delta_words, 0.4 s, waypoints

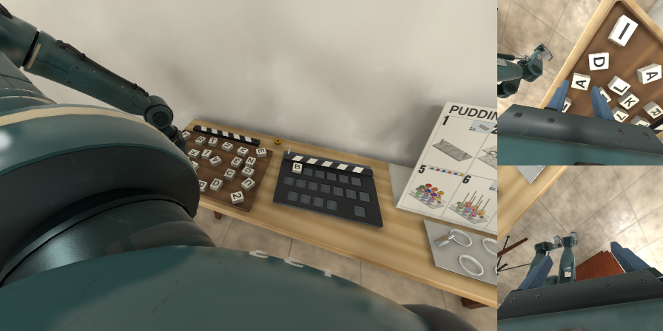R 409 262 -94, 0 100 1, 71 1 -71, 110. L -216 456 394, -1 100 -2, -1 2 100, 42. Base. Head 45 47. Camera 508, 0 73 68, 100 0 0

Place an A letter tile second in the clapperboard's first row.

R right 0 L left 1 down 24 away 1 ccw 1 B500500500
